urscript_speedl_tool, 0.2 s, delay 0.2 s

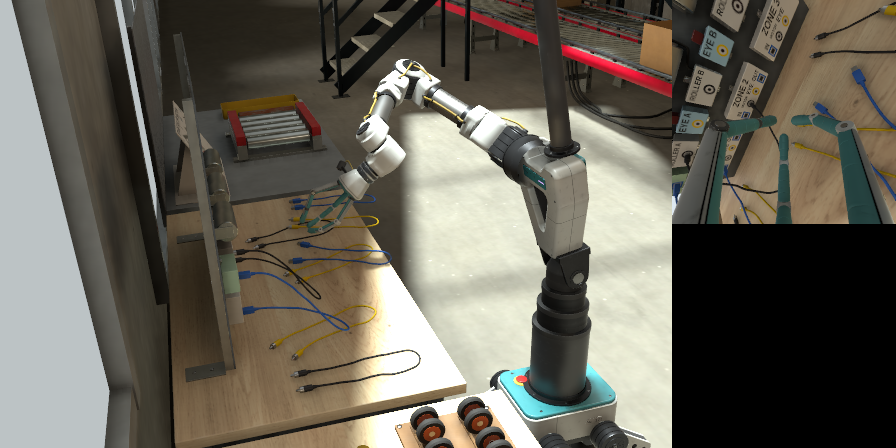R -132 846 1791, -78 62 -9, 61 79 6, 26, tips 0 -19 200, 17 10 199, -17 9 199. Base. Camera 986, -3 43 90, 100 7 0

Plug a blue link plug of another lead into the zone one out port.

speedl(in_tool([0.038, 0.097, 0.081, -0.01, 0.01, -0.01]), a=5)
rq_move(217)
set_thumb([0.000, 0.000, 0.000])
set_index([0.000, 0.000, 0.000])
set_middle([0.000, 0.000, 0.000])
set_base([0.000, 0.000, 0.00])
